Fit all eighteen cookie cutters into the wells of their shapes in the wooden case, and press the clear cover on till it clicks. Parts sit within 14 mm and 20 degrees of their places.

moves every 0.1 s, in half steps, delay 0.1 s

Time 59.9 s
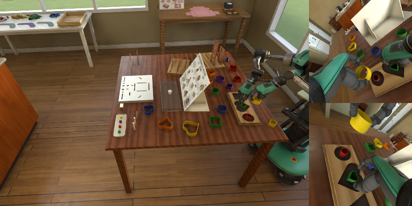C543 R657740509500600499424499435049t515515624i524579625m506579626r490540566l479540559e713702601 L661709476500600500600500498046t516484624i524423626m506423625r490457556l478458551e746688422

R452474583500514500500
R444482597500520500500
R442488603500522500500
R441496604501522498500
R440500606503524499500
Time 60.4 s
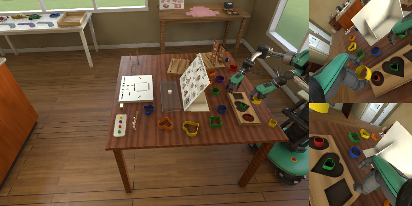C543 R644735534500600499415499448055t515512624i524582625m506582626r490541566l479540559e720697609 L661709477499600500600501498046t516484624i524423626m506423625r490457556l478458551e746688422

R440502606502526501500e517486516
R439502608502526501500e512488511
R441502609502524501500e506494505
R442506607500522500500e502500501
R443508601502520501500e496504495
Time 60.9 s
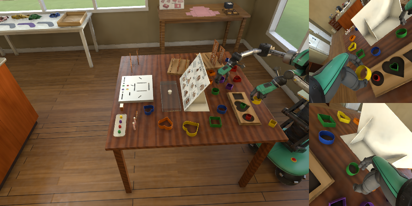C543 R628736564501600499405501469055t515512624i524582625m506582626r490541566l479540559e724695613 L661709477499600500600501498046t516484624i524423626m506423625r490457556l478458551e746688422

R446512594502518501500e489502492
R455516578502514501500
R467516559501508503500
R481518533501504503500
R493522514
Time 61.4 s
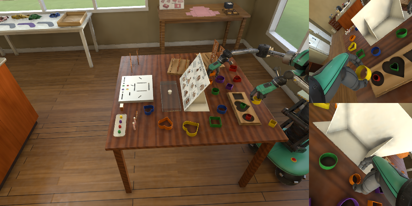C543 R616740586501600499402500481055t515512624i523582625m506582626r490541566l479540559e721696611 L661709477499600500600501498046t516484624i524423626m506423625r490457556l478458551e746689422

R499518502
R500510500
hold
hold
hold
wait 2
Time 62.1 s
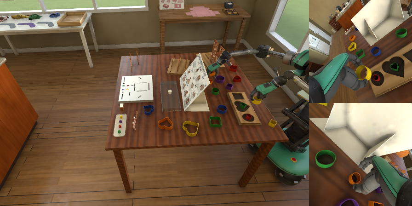C543 R615743586500600500402500481055t515512624i523582625m506582626r490541566l479540559e721697611 L661709477500600500600500498046t516484624i524423626m506423625r490457556l478458551e746689422

R501498498
hold
hold
R501512507
R500526513
R499536511 Lt499489499m500506498
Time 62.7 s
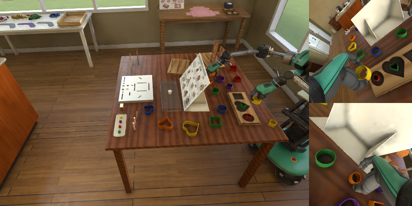C543 R615745587500600500402500481055t515512624i523582625m506582626r490541566l479540559e721697611 L661709477500600500600501498046t516484624i524423626m506423625r490457556l478458551e746689422

R501538503t500504500i500497500m500497500
R501528498t500510500i500492500m500491500
R500516500t500513500i500488500m500487500
R500506500t500511500i500488500m500488500
Rt500502500i500499500m500499499
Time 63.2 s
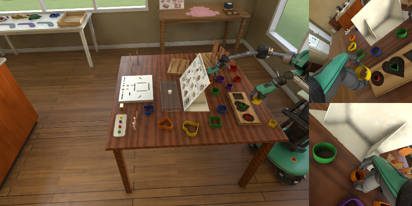C543 R615752588500600500402500481038t515520625i524573626m506573626r490541566l479540559e721699610 L661709477500600500600500498046t514484624i524424626m506423625r490457556l478458551e746689422

Rt501507498i500500499m500499498r500500498l500500499
Rt501512498i499499499m500497498r500500497l500500497 Lt502488498m500506499
Rt501510498i499497499
Rt501510498i499494499m500493498r500500497
Ri500493499r500500497l501501498 L501500498
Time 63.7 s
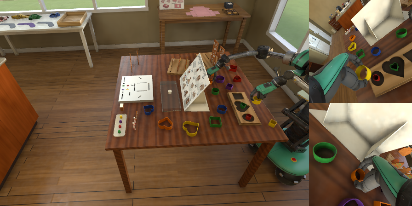C543 R615752588500600500402500481037t515522624i523574625m506574625r490540563l479540556e721699610 L661709477500600500600500498046t515484624i524423626m506423625r490457556l478458551e746689422

R500494500t500510498l501501498 L499500488
R500484500r500500497l500501498 L496498473
R501468498 L491498452
R502454496i499495499m500494499r500501497l500500498 L490500434
R507450486 L487500412
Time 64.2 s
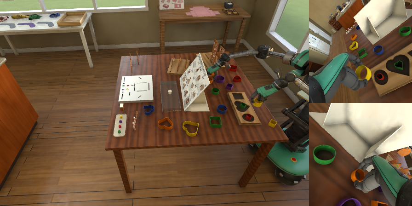C543 R615748588500600500402500481036t515522624i524573625m506573625r490540559l479541554e721698611 L659709469500600500600500498046t515484624i524423626m506423625r490457556l478458551e747689419

R514452469t501511498r500501498l500501498 L484498401
R523454442 L483500408
R534460418 L488500424e516494479
R541468400501498498500r499501499l500500499 L492498446
R546474391 L496496464
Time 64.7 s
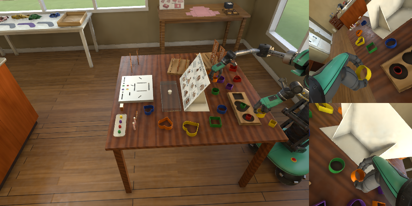C543 R621736573500600500402500482036t515522624i524573625m506573625r490542557l478542552e722695612 L656709446500600500600500498046t515484624i524423626m506423625r490457556l478458551e752690412

R549482386499498497500 L498502483
R547486385498498499500
R547488385498496499500
R548488387e469506468
R549488386e463504458
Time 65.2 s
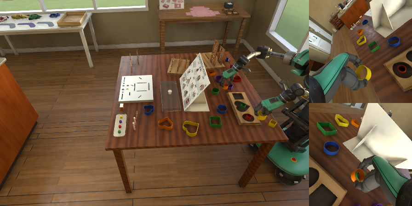C543 R633731542500600500402500479036t515522624i524573625m506573625r489542556l478542551e718697607 L655710443500600500600500498046t515484624i524423626m506423625r490457556l478458551e753690411

R549490386501498498500e459508449
R549492386501496498500e458510442
R546492386e457510435
R547492385500498500500e459508427
R549496386500498500500e462508421
